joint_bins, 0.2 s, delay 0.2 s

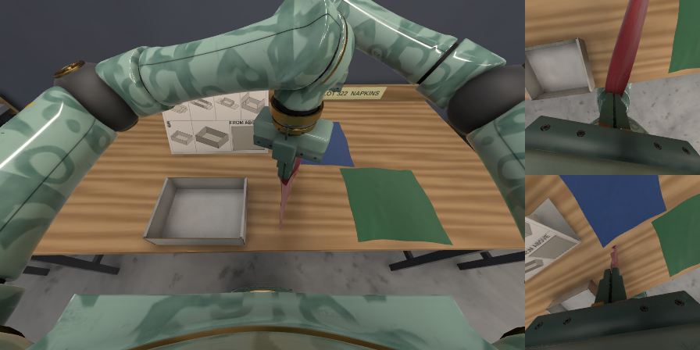R joints 96 21 -78 67 129 -124 107, 582 -140 272, 0 2 -100, -31 -95 -2, 2. L joints 96 4 -76 105 141 -131 127, 348 -45 290, -1 0 -100, -37 -93 0, 2. Torso joints 345. Base. Head 0 54. Camera 136 0 571, 58 0 -81, 0 -100 0

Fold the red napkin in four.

129 135 126 126 129 130 136 7 125 130 131 117 128 122 96 6 128 128 128 128 128 128
